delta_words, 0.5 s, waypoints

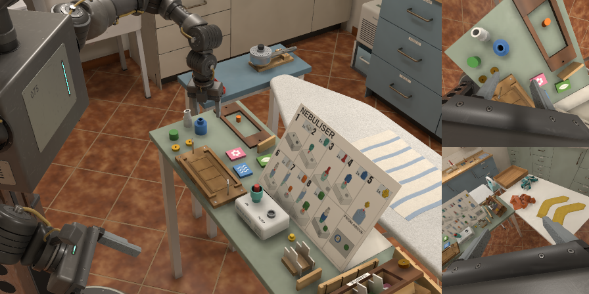R -161 742 532, 83 56 0, -2 2 -100, 110. L -53 1075 1452, 7 100 7, 95 -4 -30, 64. Camera 1213, -1 65 76, 100 1 0

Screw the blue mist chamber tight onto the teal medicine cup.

R right 0 cw 1 L left 26 down 29 away 59 tipnear 4 ccw 17 tipleft 3
